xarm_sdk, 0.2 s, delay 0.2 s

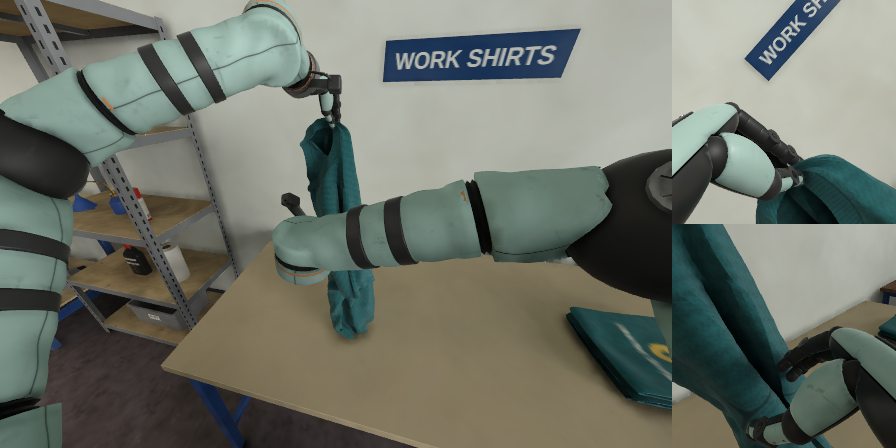R 476 195 444, 60 55 -57, 67 -74 0, 50, tips 13 8 105, 18 71 105, 3 70 105. L 568 232 660, 50 -1 -87, -87 0 -50, 1, tips 11 -33 104, 19 -43 106, 3 -48 104. Base. Head 22 28. Camera 95 37 707, 80 33 -50, 37 -93 -1
right.set_servo_cartesian([475.6, 194.8, 444.3, -179.8, -54.9, 42.1])
right.set_gripper_position(524)
right.move_thumb(12.8, 8.4, 104.7)
right.move_index(17.7, 70.8, 105.3)
right.move_middle(3.5, 70.5, 105.1)
left.set_servo_cartesian([568.5, 232.4, 660.0, -149.9, -0.4, -90.1])
left.set_gripper_position(5)
left.move_thumb(11.3, -32.7, 104.1)
left.move_index(18.6, -43.2, 105.8)
left.move_middle(3.3, -48.5, 103.5)
base.move(0.0, 0.0, 0.0)
head.move(21.9, 28.0)

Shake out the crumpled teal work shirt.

right.set_servo_cartesian([499.1, 217.7, 425.3, -179.8, -55.0, 41.7])
right.set_gripper_position(522)
right.move_thumb(12.9, 8.1, 104.7)
right.move_index(17.7, 70.1, 105.5)
right.move_middle(3.5, 70.0, 105.4)
left.set_servo_cartesian([568.9, 231.8, 660.5, -149.9, -0.4, -90.1])
left.set_gripper_position(0)
left.move_thumb(18.0, -67.0, 84.2)
left.move_index(14.6, -18.0, 91.6)
left.move_middle(3.8, -40.4, 99.8)
